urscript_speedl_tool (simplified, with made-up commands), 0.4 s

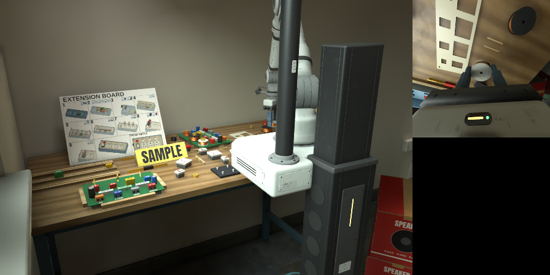R 309 459 1602, 1 100 -1, 63 0 78, 45. Base. Camera 544, -1 31 95, 100 2 0

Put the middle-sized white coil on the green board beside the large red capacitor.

speedl(in_tool([0.076, -0.278, 0.003, -0.01, 0.01, 0.14]), a=5)
rq_move(174)
set_base([0.000, 0.000, 0.000])
